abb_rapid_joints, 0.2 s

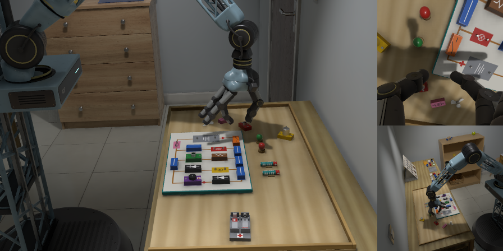R joints -12 46 -22 97 21 44 147, 742 -51 89, -6 -2 -100, -97 -23 6, 41, tips 0 -34 176, 30 124 157, 0 30 178, -30 121 160. Torso joints 488. Base. Camera 578 -1379 708, -1 90 -43, 100 -2 -6
MoveAbsJ [-11.6,45.9,-21.6,97.4,20.7,44.0,146.8], vmax, fine, tool0;
g_MoveTo 40.8;
Set_thumb [0.0,-33.8,175.9];
Set_index [30.3,124.5,157.0];
Set_middle [0.0,30.3,178.1];
Set_ring [-30.3,121.3,160.0];
Set_torso [487.6];
Set_base [0.0,0.0,0.0];

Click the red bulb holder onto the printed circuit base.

MoveAbsJ [-13.6,46.6,-19.2,96.1,20.8,41.8,144.8], vmax, fine, tool0;
g_MoveTo 40.0;
Set_thumb [0.0,-32.7,175.7];
Set_index [30.3,124.5,156.9];
Set_middle [0.0,30.9,178.0];
Set_ring [-30.3,125.1,156.6];
